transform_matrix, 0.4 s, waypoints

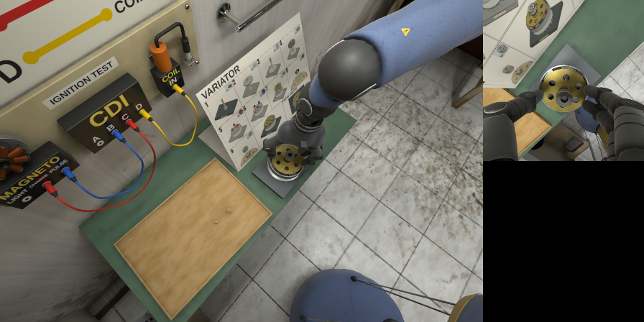R 704 -189 108, 0 0 -100, -81 -58 0, 72, tips 0 -48 177, 15 46 178, -15 46 178. Base. Camera 643 140 750, 22 -32 -92, -77 -64 4
matrix: 0.582 -0.813 0.000 0.704 -0.813 -0.582 0.003 -0.189 -0.002 -0.002 -1.000 0.108; gripper: 0.072; thumb: 0.000 -0.048 0.177; index: 0.015 0.046 0.178; middle: -0.015 0.046 0.178
base: 0.000 0.000 0.000

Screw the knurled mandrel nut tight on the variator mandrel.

matrix: 0.582 -0.813 0.000 0.699 -0.813 -0.582 0.003 -0.193 -0.003 -0.002 -1.000 0.114; thumb: 0.000 -0.048 0.176; middle: -0.015 0.046 0.179
